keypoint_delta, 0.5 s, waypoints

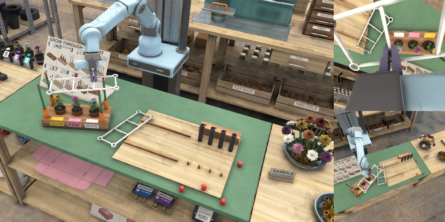R -286 760 1155, 7 94 -34, -98 0 -18, 5. Base. Camera 1064, 3 63 78, 100 -5 0

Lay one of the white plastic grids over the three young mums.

R436521585477500494486500504
